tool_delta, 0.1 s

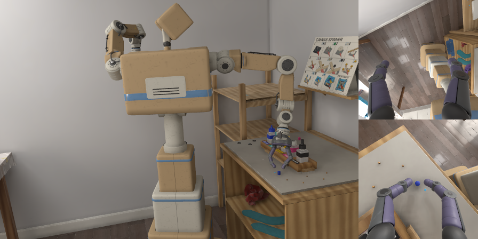R 419 622 1441, -27 81 -52, -88 0 47, 24, tips 0 -21 146, 0 20 147. L -283 228 2147, 0 100 0, 99 0 -14, 126, tips 0 75 146, 0 -74 147. Base. Camera 679, -2 24 97, 100 8 0

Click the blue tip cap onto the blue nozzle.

R495499506500500500501t500500500i500499500 L500500500 B500500500
